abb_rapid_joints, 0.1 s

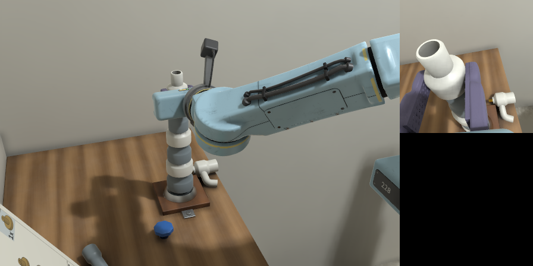R joints -39 55 -57 91 -61 66 -84, 619 -129 248, 0 -98 -20, -100 0 0, 37. Torso joints 463. Base. Camera 825 607 625, -25 -81 -52, -95 30 0
MoveAbsJ [-39.0,54.7,-57.2,91.0,-61.3,66.5,-83.7], vmax, fine, tool0;
g_MoveTo 37.0;
Set_torso [462.6];
Set_base [0.0,0.0,0.0];

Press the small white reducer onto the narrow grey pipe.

MoveAbsJ [-38.9,55.8,-56.8,91.5,-61.1,65.7,-81.8], vmax, fine, tool0;
g_MoveTo 27.2;
Set_base [0.0,-0.1,0.0];
